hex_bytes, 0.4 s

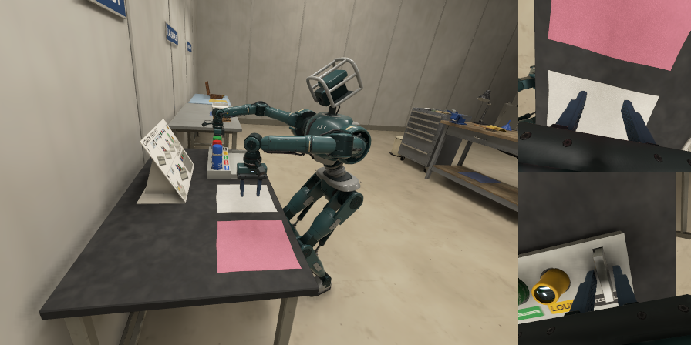R -234 475 1477, -2 100 -1, -16 0 99, 26. L 2 451 831, 1 100 0, -99 1 -16, 54. Base. Camera 541, 3 40 92, 100 -8 0

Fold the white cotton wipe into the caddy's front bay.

7F87F271D8007FD81D81C780802801801800839836800800800
